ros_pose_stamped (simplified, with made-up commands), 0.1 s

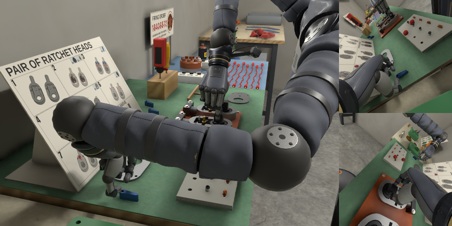R 322 55 64, 0 0 -100, 0 100 0, 12, tips 16 28 124, 16 64 125, 7 45 62, -10 43 56, -22 42 51. L 460 432 23, -1 0 -100, 5 100 0, 13, tips 18 -27 106, 17 -67 108, 7 -43 74, -10 -40 66, -22 -39 59. Base. Camera 195 964 422, 27 -89 -37, -96 -29 0
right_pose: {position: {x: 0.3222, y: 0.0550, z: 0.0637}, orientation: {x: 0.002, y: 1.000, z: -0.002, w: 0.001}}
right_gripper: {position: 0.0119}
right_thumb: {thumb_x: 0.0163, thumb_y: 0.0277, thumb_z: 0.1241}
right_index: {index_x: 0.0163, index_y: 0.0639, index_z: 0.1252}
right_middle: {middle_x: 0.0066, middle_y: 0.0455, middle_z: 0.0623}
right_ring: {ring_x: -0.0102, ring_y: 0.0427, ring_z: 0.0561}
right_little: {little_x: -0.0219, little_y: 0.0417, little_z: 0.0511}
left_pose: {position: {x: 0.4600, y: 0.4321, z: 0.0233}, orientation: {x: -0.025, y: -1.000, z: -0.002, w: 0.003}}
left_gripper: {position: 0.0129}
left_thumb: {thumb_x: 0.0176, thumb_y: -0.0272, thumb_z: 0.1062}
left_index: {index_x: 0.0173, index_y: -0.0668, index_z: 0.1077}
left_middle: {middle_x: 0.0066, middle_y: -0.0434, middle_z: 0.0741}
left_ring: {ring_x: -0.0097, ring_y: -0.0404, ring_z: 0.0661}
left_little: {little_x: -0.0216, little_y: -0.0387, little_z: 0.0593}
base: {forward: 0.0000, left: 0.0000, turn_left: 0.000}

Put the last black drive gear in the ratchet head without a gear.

right_pose: {position: {x: 0.3223, y: 0.0551, z: 0.0640}, orientation: {x: 0.002, y: 1.000, z: -0.002, w: 0.000}}
right_gripper: {position: 0.0144}
right_thumb: {thumb_x: 0.0163, thumb_y: 0.0257, thumb_z: 0.1241}
right_index: {index_x: 0.0163, index_y: 0.0669, index_z: 0.1252}
right_middle: {middle_x: 0.0066, middle_y: 0.0455, middle_z: 0.0622}
right_ring: {ring_x: -0.0106, ring_y: 0.0421, ring_z: 0.0558}
right_little: {little_x: -0.0215, little_y: 0.0418, little_z: 0.0510}
left_pose: {position: {x: 0.4598, y: 0.4322, z: 0.0234}, orientation: {x: -0.025, y: -1.000, z: -0.002, w: 0.003}}
left_gripper: {position: 0.0131}
left_thumb: {thumb_x: 0.0168, thumb_y: -0.0271, thumb_z: 0.1071}
left_index: {index_x: 0.0170, index_y: -0.0668, index_z: 0.1076}
left_middle: {middle_x: 0.0066, middle_y: -0.0434, middle_z: 0.0742}
left_ring: {ring_x: -0.0097, ring_y: -0.0403, ring_z: 0.0654}
left_little: {little_x: -0.0214, little_y: -0.0387, little_z: 0.0594}
